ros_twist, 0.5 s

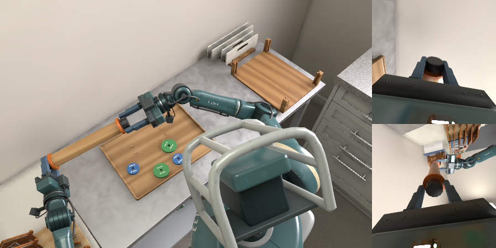R 547 -64 291, 38 89 -23, -92 37 -9, 50. L 652 191 228, 91 -40 -7, 16 18 97, 39. Base. Camera -37 241 1148, 41 -41 -81, -73 -68 -2

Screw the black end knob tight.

right_twist: {linear: {x: 0.000, y: -0.001, z: -0.001}, angular: {x: -0.85, y: -2.00, z: 0.52}}
right_gripper: {position: 0.050}
left_twist: {linear: {x: 0.000, y: 0.000, z: 0.000}, angular: {x: 0.00, y: 0.00, z: 0.00}}
left_gripper: {position: 0.027}
cmd_vel: {linear: {x: 0.000, y: 0.000}, angular: {z: 0.000}}
